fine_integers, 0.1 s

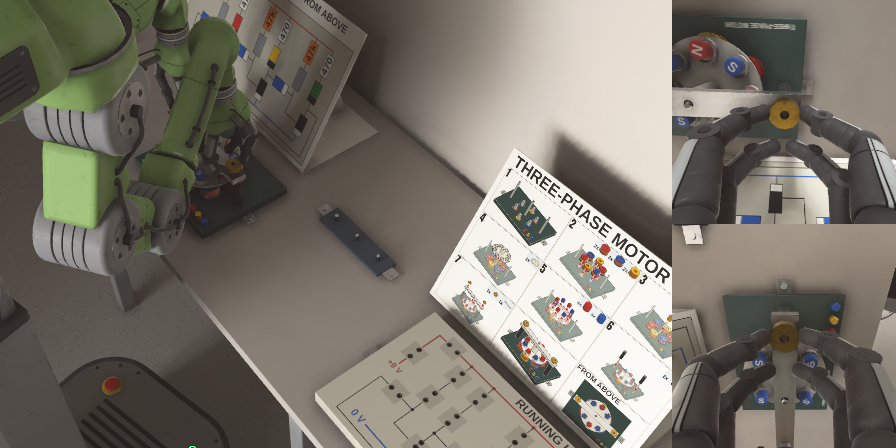R 406 -65 899, 0 0 -100, -98 22 0, 23, tips 18 -19 147, 18 20 146, -18 15 146, -18 -16 145. L 466 104 898, 0 0 -100, 23 97 -1, 23, tips 19 20 147, 18 -19 146, -18 -11 144, -18 10 144. Base. Camera -352 -910 2005, 52 41 -75, 62 -78 0
40602,-6496,89903,-19593,24536,29,2343,1806,-1903,14668,1842,2041,14644,-1842,1495,14551,-1842,-1614,14516,46576,10372,89834,-3689,-31168,79,2293,1892,1957,14664,1842,-1936,14627,-1842,-1057,14391,-1842,968,14385,0,0,0

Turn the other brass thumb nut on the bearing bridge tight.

41436,-6928,89943,-12703,28721,27,700,1806,-703,14268,1842,241,14044,-1842,195,14051,-1842,-314,14116,46157,9587,89768,-11495,-29181,71,758,1792,1258,14464,1842,-1036,14427,-1842,-957,14391,-1842,868,14385,-3,-4,-2
